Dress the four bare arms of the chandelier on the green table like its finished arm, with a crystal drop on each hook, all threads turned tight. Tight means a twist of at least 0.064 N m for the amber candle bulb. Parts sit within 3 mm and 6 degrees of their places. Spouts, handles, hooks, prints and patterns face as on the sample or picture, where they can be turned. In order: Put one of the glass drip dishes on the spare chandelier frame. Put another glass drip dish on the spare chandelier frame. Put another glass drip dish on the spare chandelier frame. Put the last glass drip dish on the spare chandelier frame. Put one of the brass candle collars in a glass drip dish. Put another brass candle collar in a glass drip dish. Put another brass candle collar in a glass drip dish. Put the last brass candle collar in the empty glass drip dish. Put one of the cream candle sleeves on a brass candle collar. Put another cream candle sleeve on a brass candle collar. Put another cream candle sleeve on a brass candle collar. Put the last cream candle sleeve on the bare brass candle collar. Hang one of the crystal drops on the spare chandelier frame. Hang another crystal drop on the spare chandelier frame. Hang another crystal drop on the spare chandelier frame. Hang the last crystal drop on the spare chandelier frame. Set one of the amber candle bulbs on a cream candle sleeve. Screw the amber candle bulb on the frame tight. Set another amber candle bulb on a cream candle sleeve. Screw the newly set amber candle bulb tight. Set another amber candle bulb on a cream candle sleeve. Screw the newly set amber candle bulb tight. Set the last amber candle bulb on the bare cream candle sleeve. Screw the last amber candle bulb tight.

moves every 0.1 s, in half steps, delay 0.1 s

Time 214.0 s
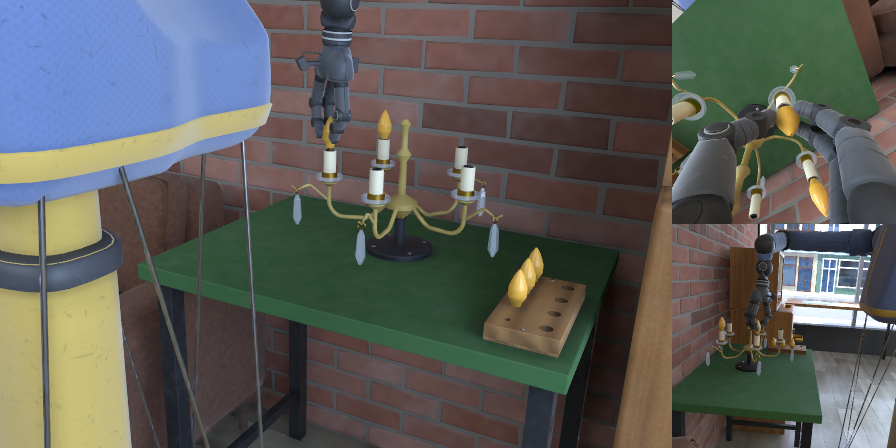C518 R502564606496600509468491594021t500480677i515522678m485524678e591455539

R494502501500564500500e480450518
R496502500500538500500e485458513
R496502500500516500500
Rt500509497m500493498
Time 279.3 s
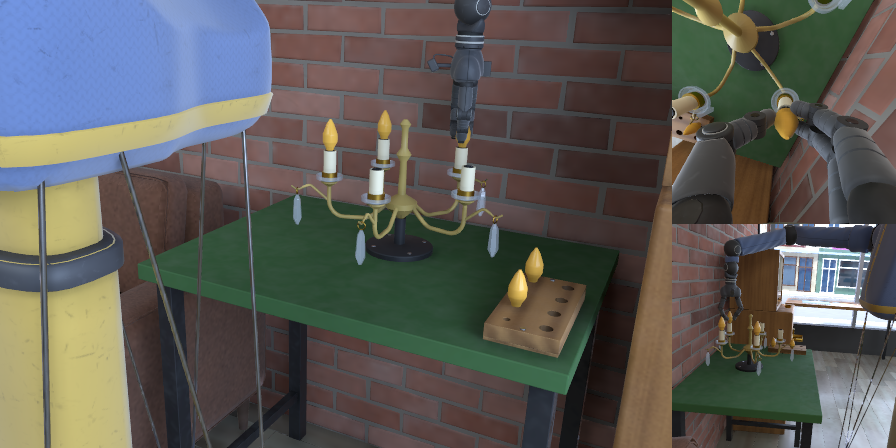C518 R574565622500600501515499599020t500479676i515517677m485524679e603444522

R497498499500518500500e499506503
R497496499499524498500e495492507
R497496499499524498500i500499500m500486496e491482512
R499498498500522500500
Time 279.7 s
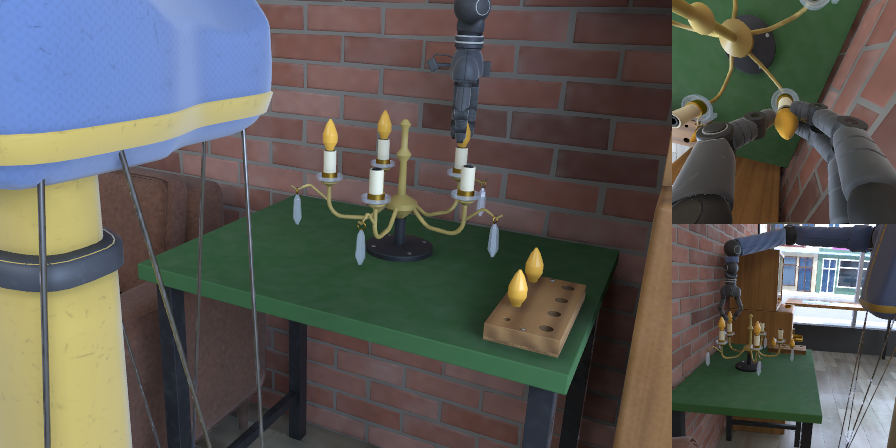C518 R574565622500600501526499597019t500479676i515517677m485525679e602444523

R499498498500518500500e498500504
R501498497500512500500i500501500m500485495
hold
hold
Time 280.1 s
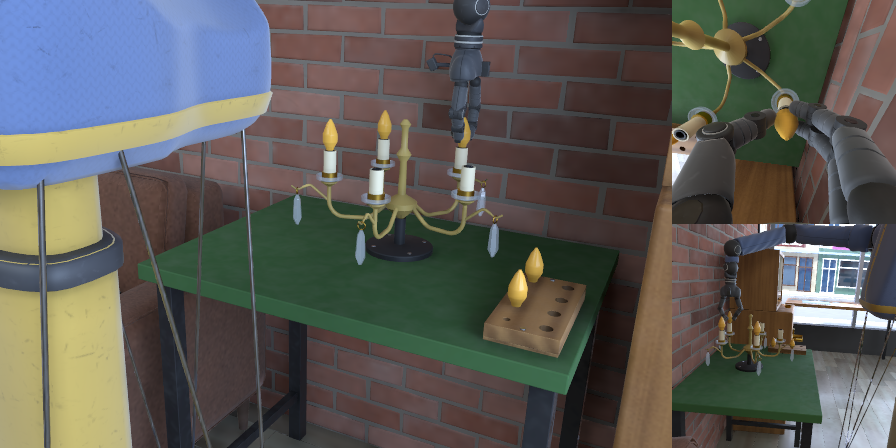C518 R574565622500600501538500592019t500479676i515516677m485525679e602442523

R499496498t500507498m500488496
R499494498t500502499i500499500m500496499
R499484498t500499500i500499500m500501500
R499470498t500498500i500501500m500502500
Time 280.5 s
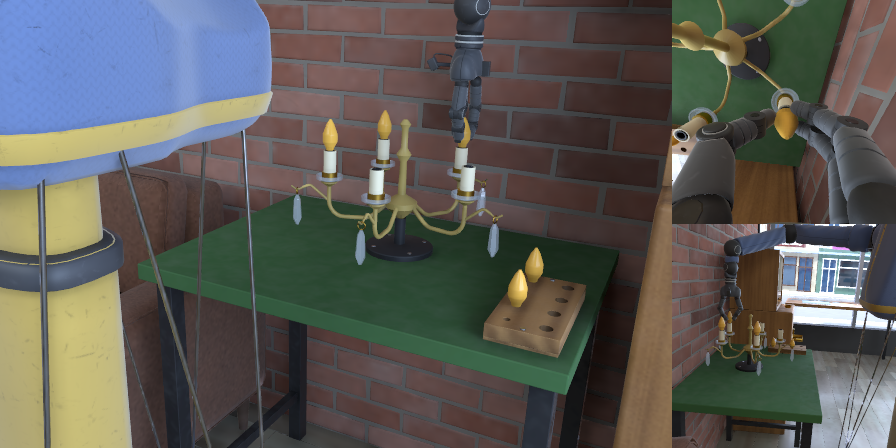C518 R574565622499600501539500592021t500478676i515518677m485525679e602442523

R499442498t500497500i500502499m500503500
R496422498t500496500i500503499m500505500e495454496
R497422495500496500500t500488500i500514500m500510499e489432497
R500436488500492500500t500485500i500518501m500511499e491432492
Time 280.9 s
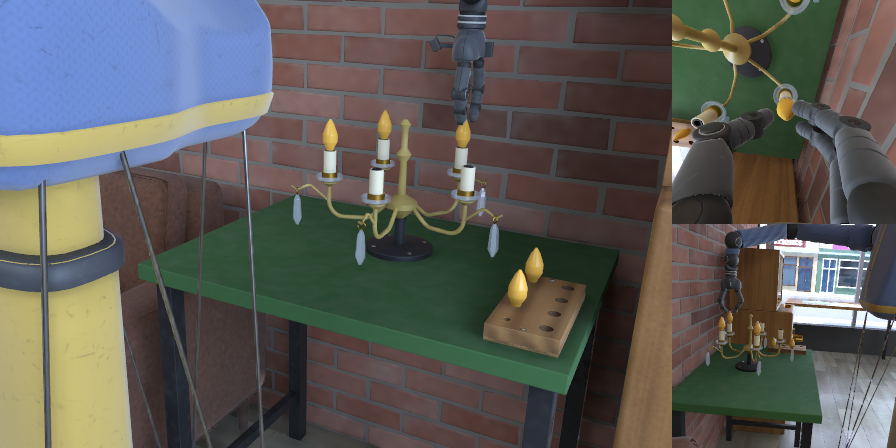C518 R575553622500600501539499592028t500474677i515521677m485529679e602436521

R509460463499482498500e508460470
R518486435500472500500e527486446
R527504409498458501500i500504500e537494426
R531514397498446501500e537494419
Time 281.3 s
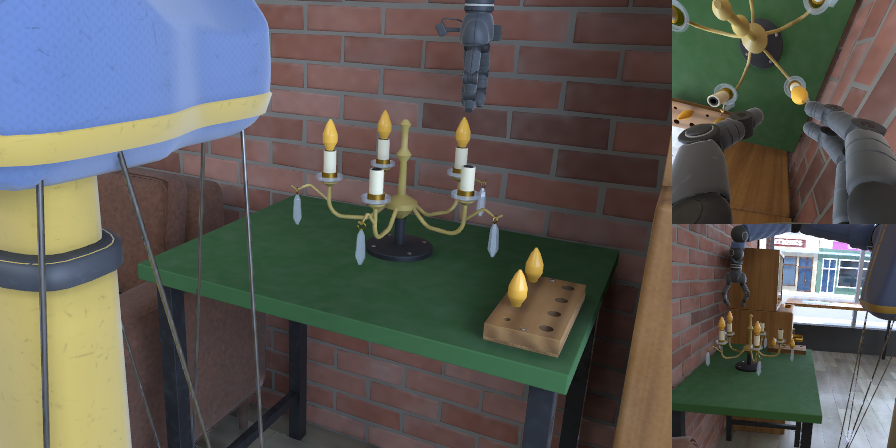C518 R578547612500600501524499597055t500460677i515537678m485539678e604425514

R531520393500436500500e539504411
R530526394499432498500e540520408
R529534396497430499500e536524413
R530542398497430499500e530522419
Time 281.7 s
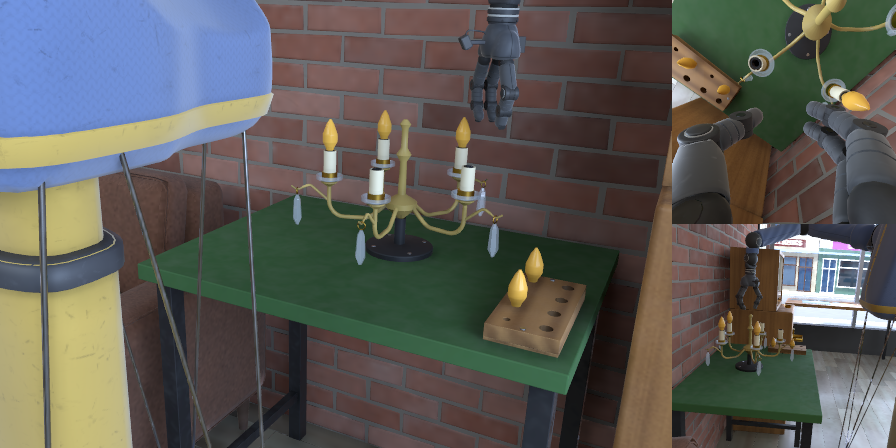C518 R585552590500600501477499597056t500460677i515538678m485539678e612425495

R530548403498430501500e525516422
R528554404498430501500e524526420
R526558407500430500500e524546417
R526562407499430498500e526570412
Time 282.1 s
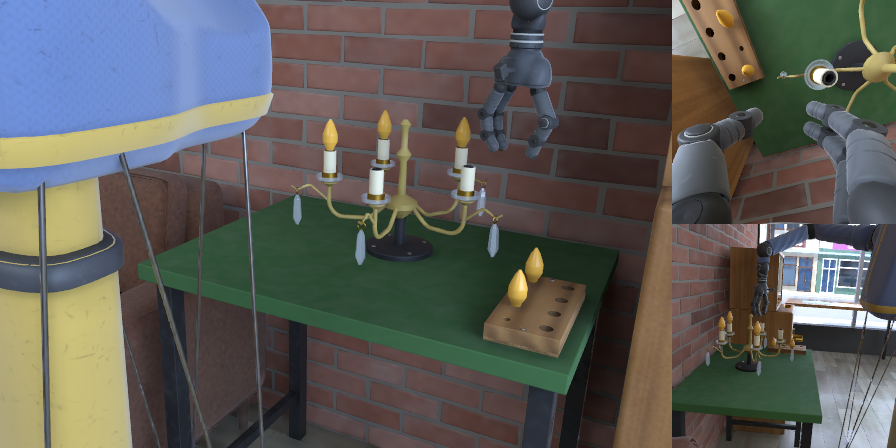C518 R592564569500600500432500573056t500460677i515539678m485539678e618429477

R525566410499428498500e520570417
R524570417500430500500e516574418
R520574426500432500500e510564432
R516578438499436498500
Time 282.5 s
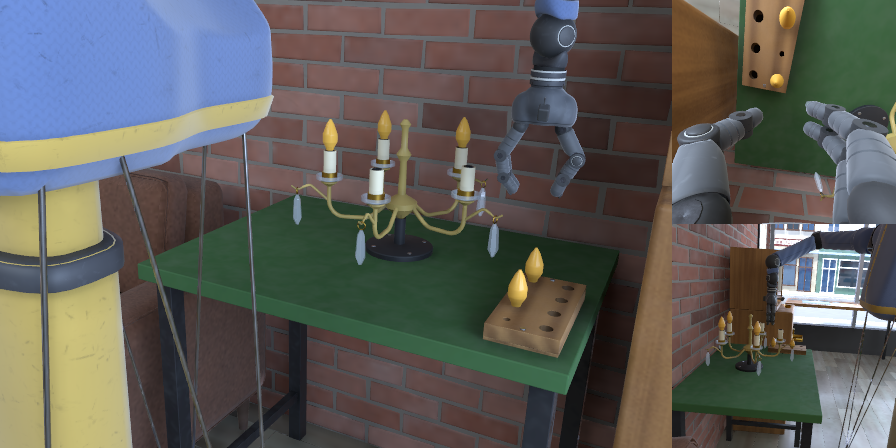C518 R598579551500600500405500530056t500460677i515539678m485539678e622443459

R510572465499444498500e504552479
R503562485500456500500e502552492
R499544494500470500500
R496528498502482499500
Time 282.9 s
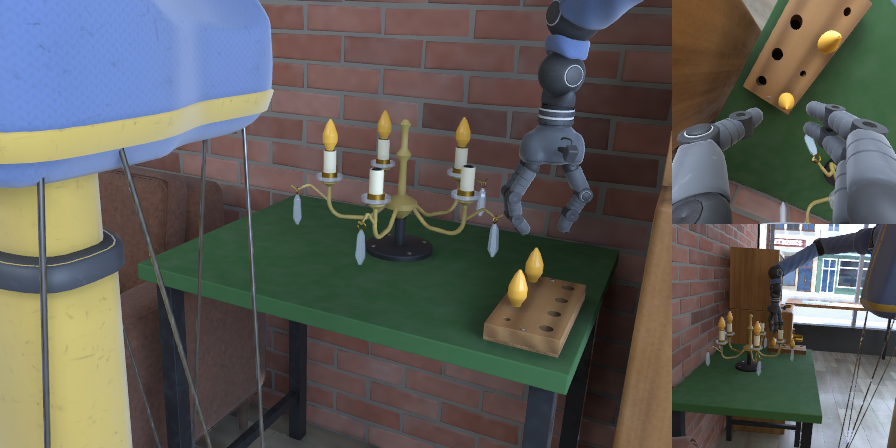C518 R600594544500600499400500492056t500460677i515539678m485539678e623453454

R498504501
R496500498
hold
hold
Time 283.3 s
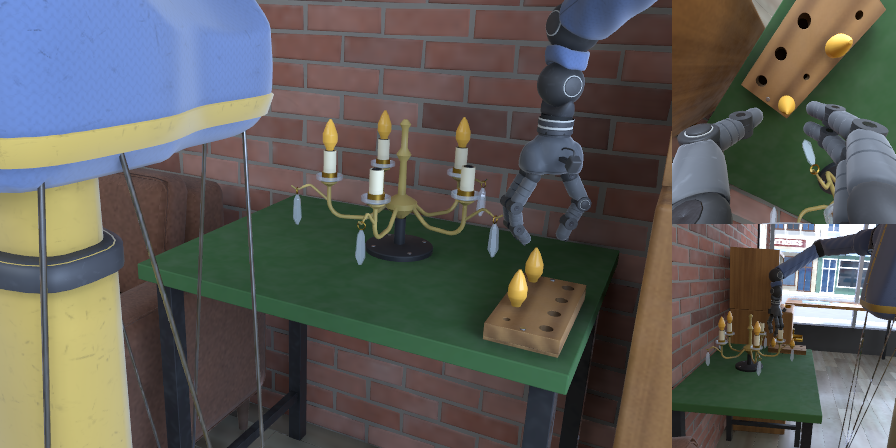C518 R600596544500600500401500487056t500460677i515539678m485539678e623455453

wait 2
R496514500t500505500i500495500m500494499
R494534501
R494544501t500505500m500495500
R497544502t500505500i500496500m500496500
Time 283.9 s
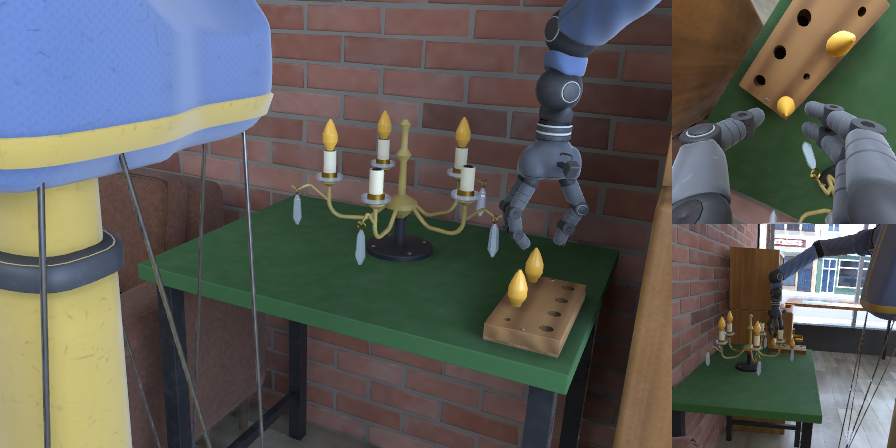C518 R600600544500600500401500487050t500463677i515535678m485535678e623457455

R496542500t500505500i500496500m500496500
R496536500t500505500i500496500m500495500
R497526499t500505500i500496500m500495500e498514513
R497516499t500505500i500496500m500496500
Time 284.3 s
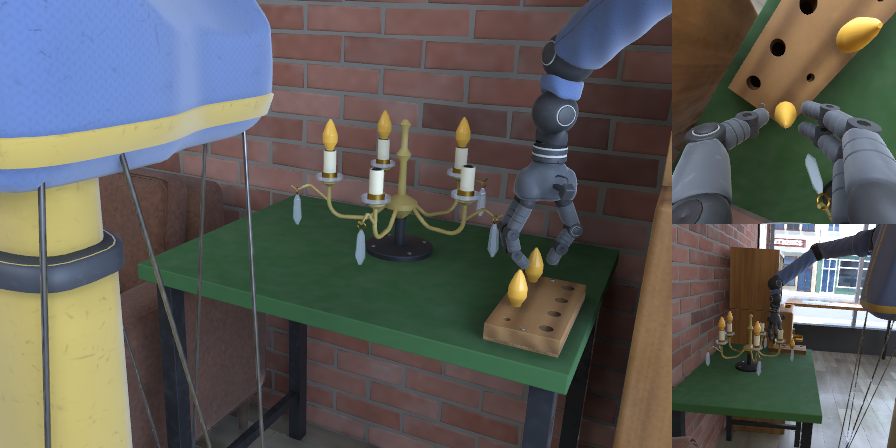C518 R599609545500600500401500488039t500469677i515531678m485531678e623462458

Rt500505500i500496500m500495500
Rt500505500i500496500m500496500
Rt500505500i500496500m500496500
Rt500505500i500496500m500496500
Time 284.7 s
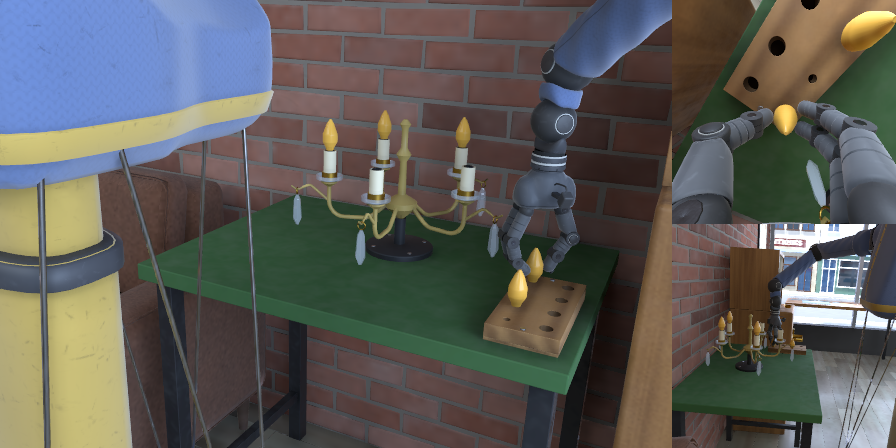C518 R599612545500600500401500487028t500475676i515526678m485525678e623463459

Rt500500501i500496500m500499500
Rt500499500i500496500m500501500
Rt500502499i500501500m500499500
Rt500506498i500499500m500497499
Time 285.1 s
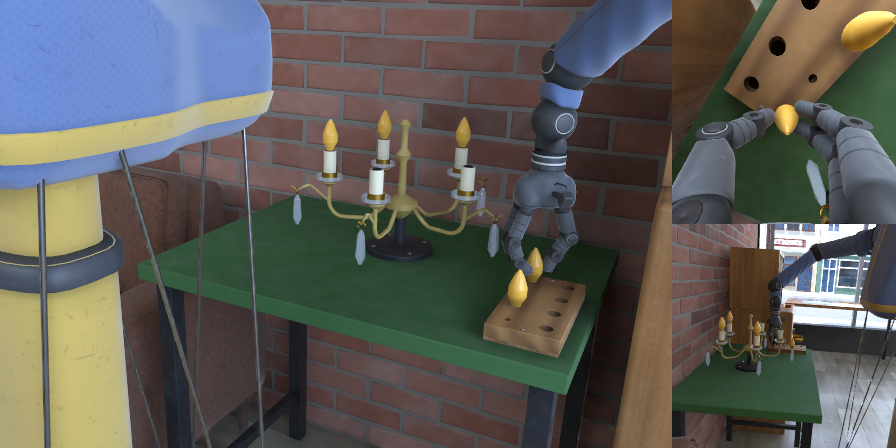C518 R599612545500600500401500488025t500476677i515523678m485524678e623463459

Rt500509497i500497499m500494498
hold
Rt500506498i500495498
hold
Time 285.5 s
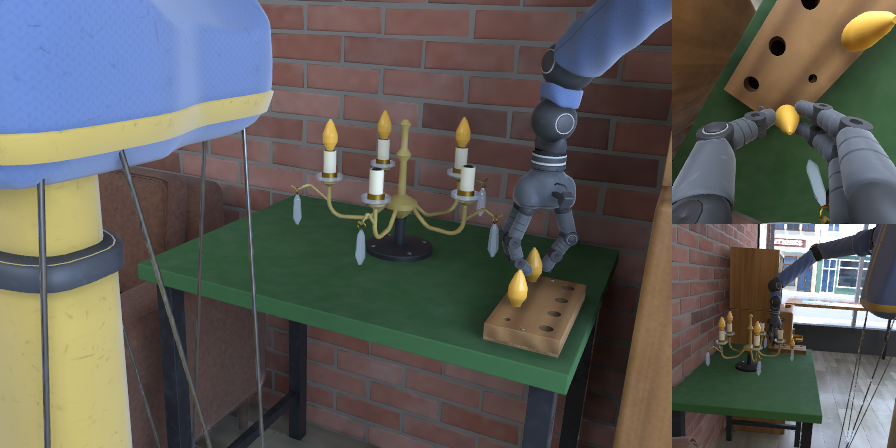C518 R599612545500600500401500488022t500479676i515523678m485524678e623463459

R497496499t500506498
R497488499
R497478499m500494499
R497468499t500507498
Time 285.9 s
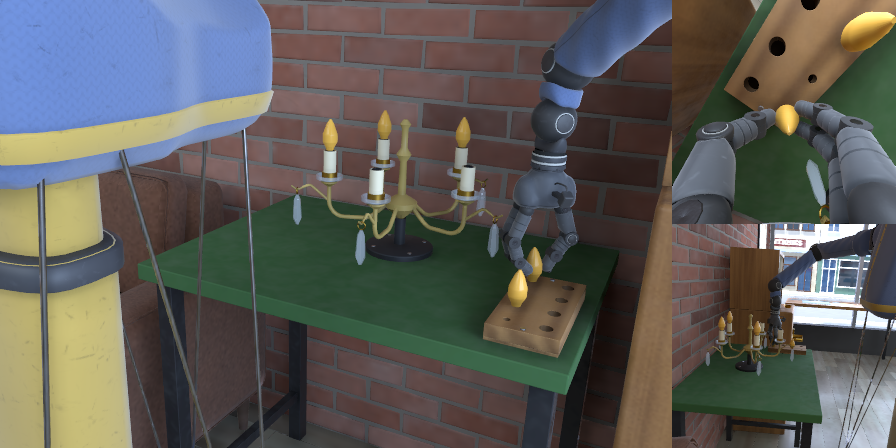C518 R599611544500600500401500488022t500479676i515523677m485524678e623463459

R497464499500496500500i500495499
R497456502500488500500m500493498
R497448502498476501500
R491436508498460501500
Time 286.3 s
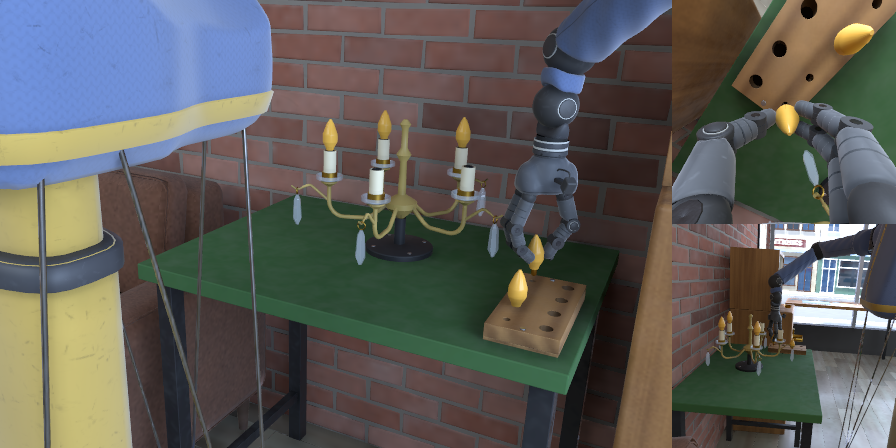C518 R599604544500600501401500484022t500479676i515523678m485524678e623459456

R483428514500446500500t500508497i500494498
R473428525499430498500e498454524
R465432531497418499500e497452539
R462436538498412501500e494454542
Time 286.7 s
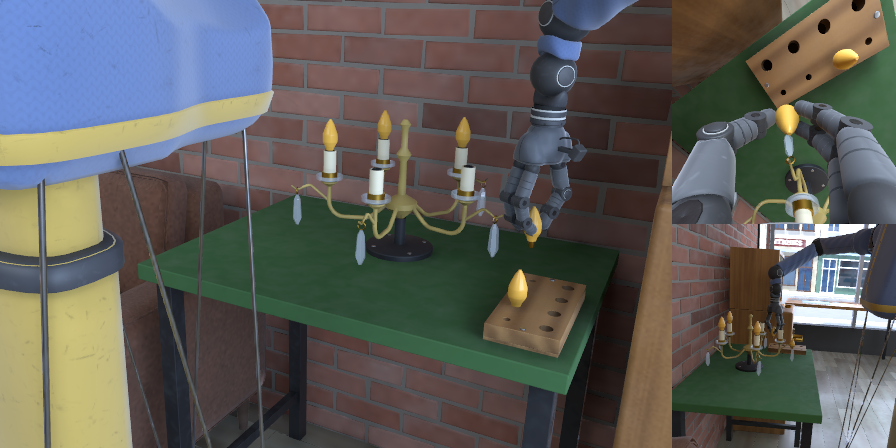C518 R596591547500600500415501448022t500479676i515523678m485523678e623452457

R461438540498410501500e495458540
R460440539500408500500e493460541
R458440540500408500500e491460544
R456444541500408500500e489460545
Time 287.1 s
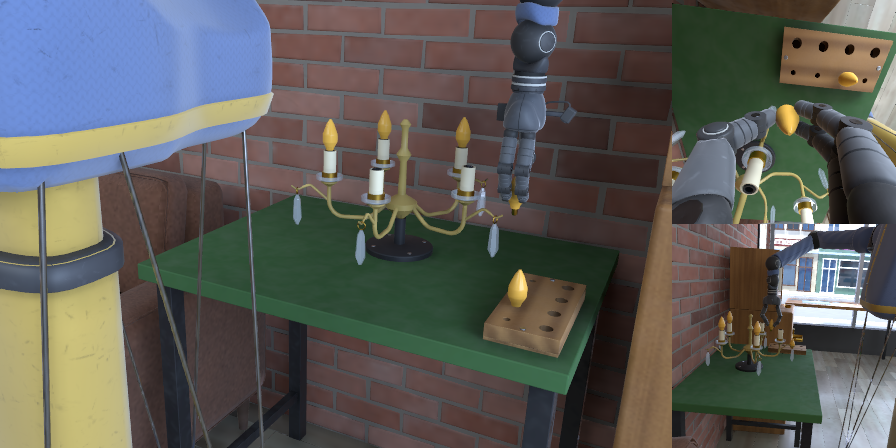C518 R589578556500600500464500407021t500479676i515523678m485523678e622442466

R457444542498408501500e486460549
R455444542498408501500e485458547
R456444541500408500500e485462543
R459450537501408502500e482462542
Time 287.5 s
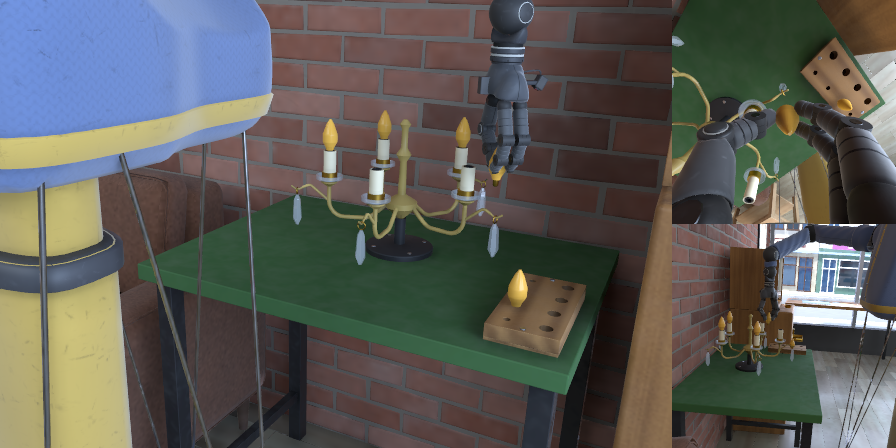C518 R580566564500600500531499405021t500479676i515522678m485523678e619432477

R464456534499408503500e484464537
R470464528500412500500e485470531
R474472524500420500500e486476528
R479486519500432500500e488484527
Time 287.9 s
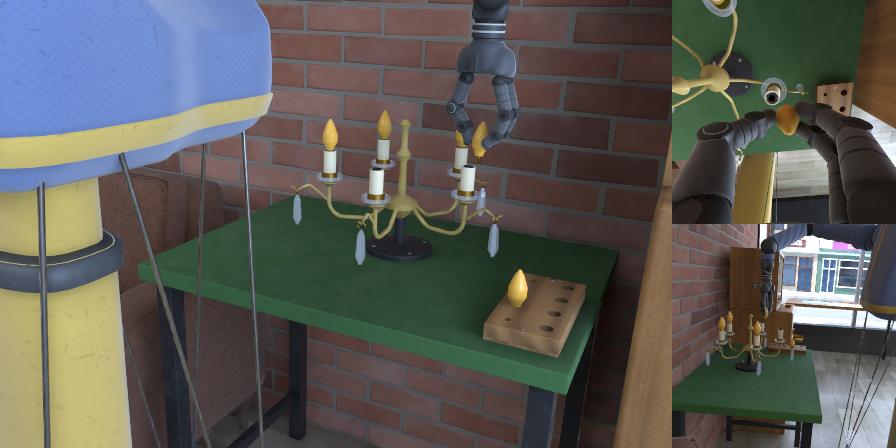C518 R573557572500600500583500444021t500479676i515522678m485523678e615424485

R483498514501446502500e491494521
R490506506501464502500e497502511
R496508500500478500500e500508504
R497504499500490500500
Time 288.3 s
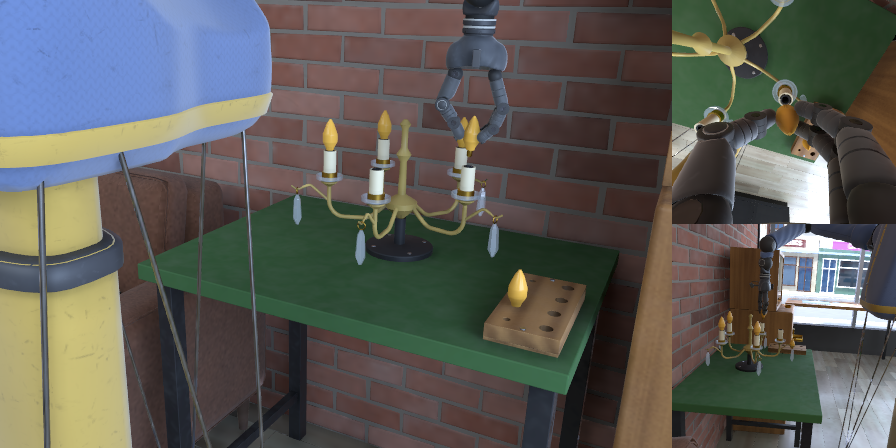C518 R570557575500600500598500482021t500479676i515522678m485523678e613421490

hold
hold
hold
R496502505500500496500
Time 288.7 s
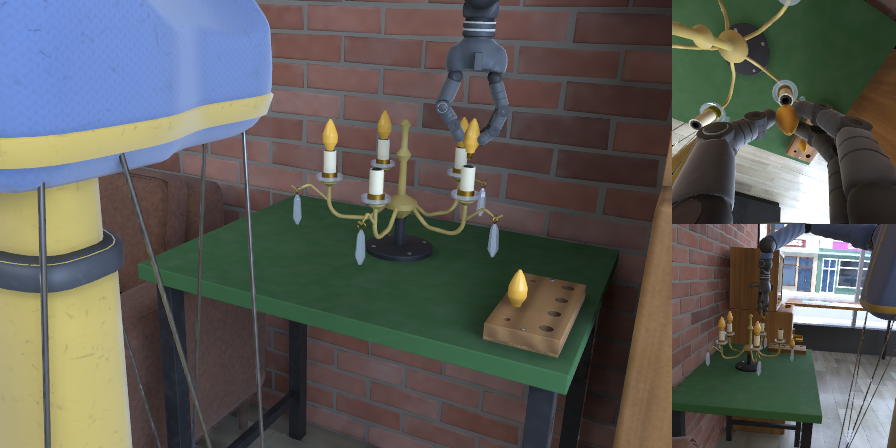C518 R570558575500600500599500487021t500479676i515522678m485523678e613421490

R494508510499500494500
R494512510499500494500m500492497
R496514505499500494500
R496514500
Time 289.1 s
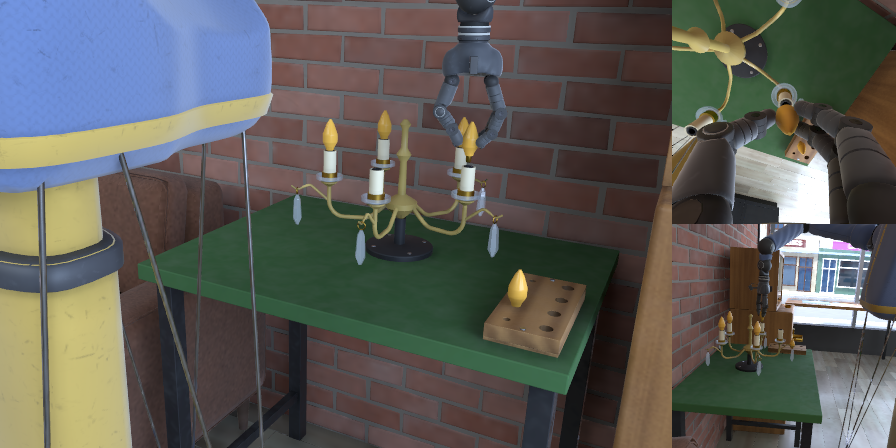C518 R569560577504600499599496487021t500479676i515522678m485523678e612422494

R497514499
R497512499
R497508499e509526495
R497502499
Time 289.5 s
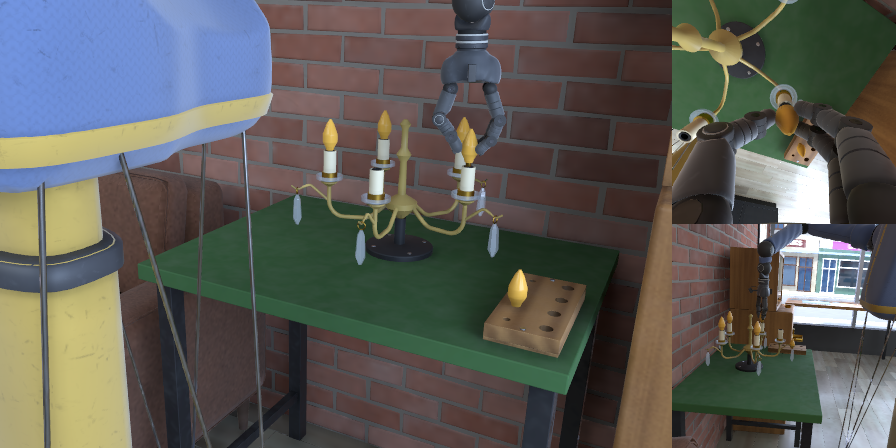C518 R569563577505600499599495487021t500479676i515522677m485523678e611424496

R497502499
hold
hold
R497502499500516500500
R498502501500534500500
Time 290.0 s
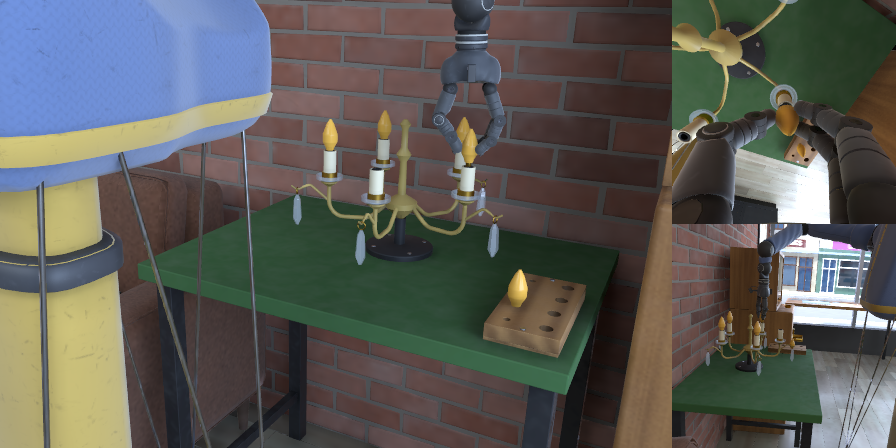C518 R569563577505600499599495486021t500479676i515522677m485523678e612426496

R498502501500558500500
R499502503500576500500
R501502502500588500500e505522497
R501502502500594500500
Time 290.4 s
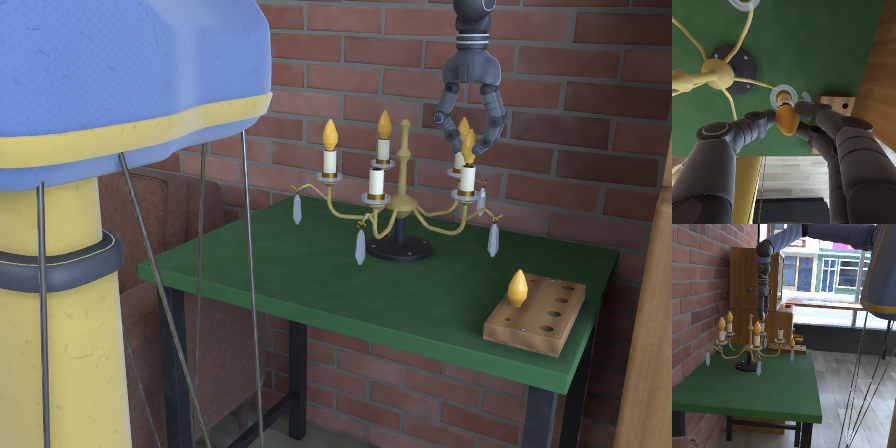C518 R570563577503600497583495444021t500479676i515522677m485523678e613429496

R501502502499594498500
R502502499499594498500e508522491
R502502499500596500500
R502502499500596500500
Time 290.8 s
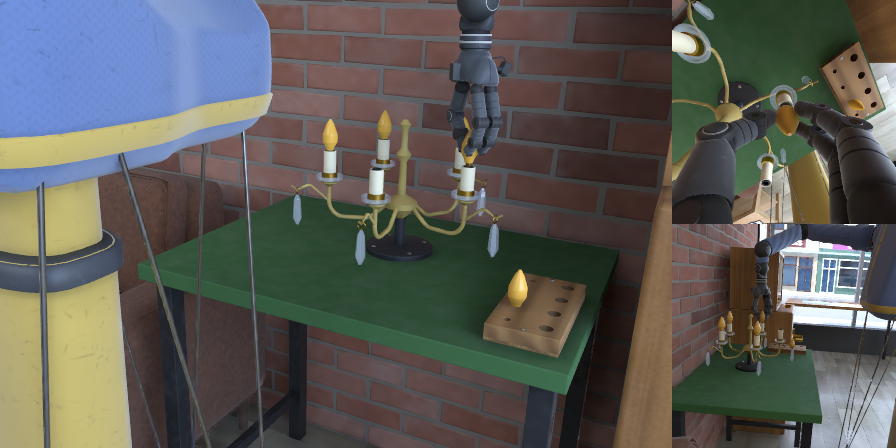C518 R570563578501600495529495404021t500479676i515522677m485523678e614432495

R501502497500594500500e509526483
R502502496500594500500
R501502497499596498500
R500502496499596498500e510524481
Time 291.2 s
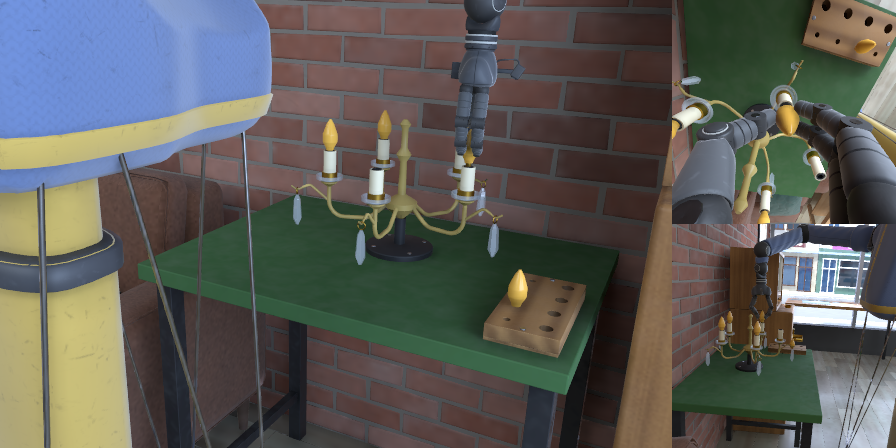C518 R571563577498600496462495408021t500479676i515522677m485523677e616437491

R500502496500596500500
R499502494500596500500
R499502494500594500500e510524474
R497502495500594500500
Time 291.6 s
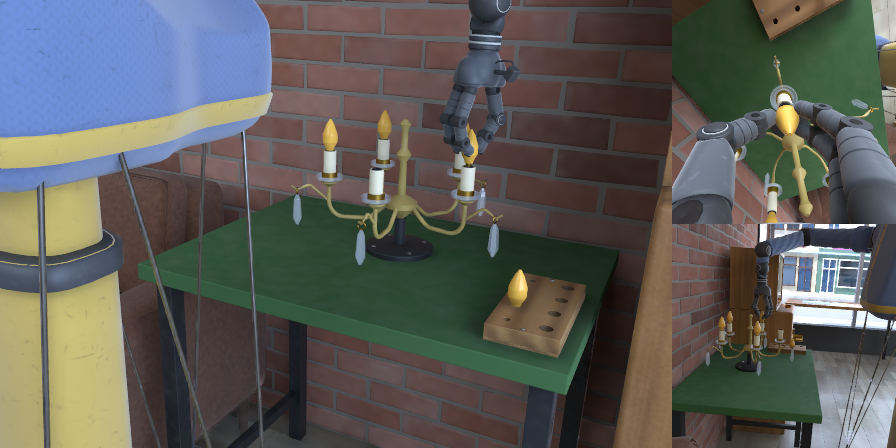C518 R572563577496600498412496453021t500479676i515522677m485523677e618441487

R497502495500596500500
R496502493500596500500e508520477
R494502494500594500500e505516484
R495502496500594500500e504518486
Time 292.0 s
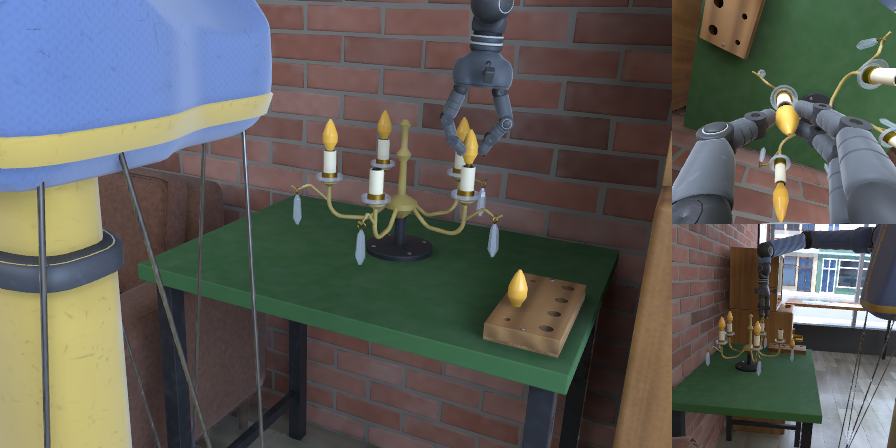C518 R572564576496600502402495520021t500479676i515522677m485523677e619445482

R494500494500596500500
R493502495500596500500
R494502497498594501500e501516497
R492500498498594501500
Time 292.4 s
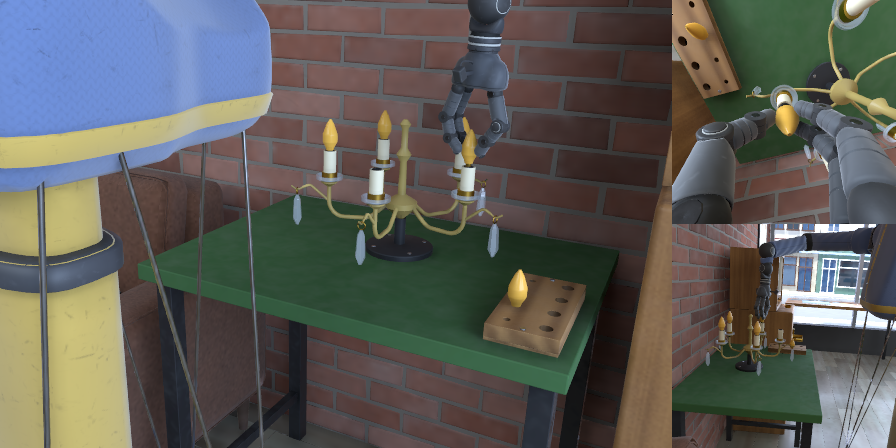C518 R571564575498600504437495577021t500479676i515522677m485523677e620448480

R492502498500596500500t500507498i500494498
R492502498500596500500e500516500
R493500499500594500500
R491500500500592500500e497504511
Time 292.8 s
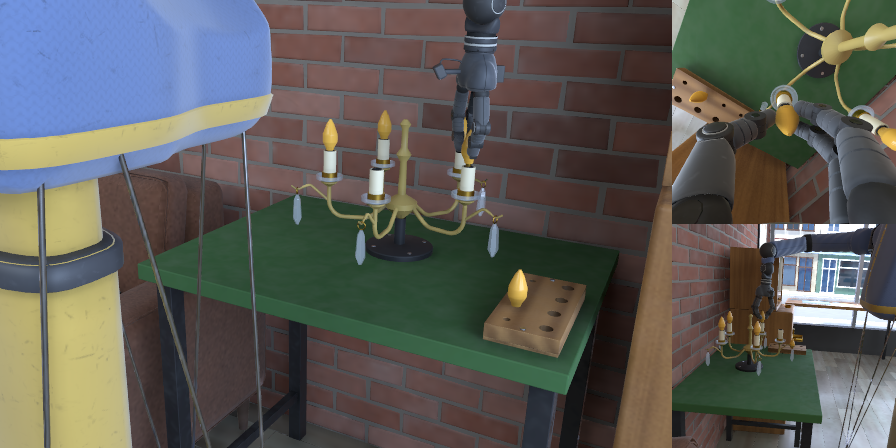C518 R570564575500600505500495600021t500479676i515522677m485523677e620450480

R494502501500580500500e496482514
R494502501500562500500e494464517
R496500500500536500500
R496500500500514500500
